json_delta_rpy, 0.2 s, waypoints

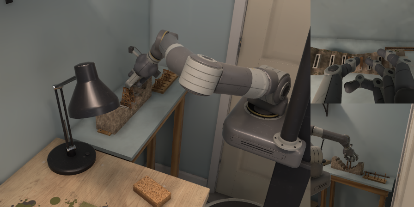R 625 59 986, 59 3 -80, 9 -100 3, 13, tips 0 -18 176, 30 51 178, 0 19 178, -30 -25 119. Base. Camera -121 1131 1686, 43 -74 -52, -86 -51 3

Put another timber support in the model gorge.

{"arm": {"position": {"x": 0.1, "y": 0.2, "z": 7.9}, "grip": 0.08, "thumb": {"thumb_x": 0.0, "thumb_y": 0.6, "thumb_z": 0.3}, "index": {"index_x": 0.0, "index_y": 0.7, "index_z": 0.1}, "middle": {"middle_x": 0.0, "middle_y": -0.3, "middle_z": 0.0}, "ring": {"ring_x": 0.0, "ring_y": 0.1, "ring_z": -0.1}}, "base": {"forward": -0.2, "left": 0.0, "turn_left": 0.0}}
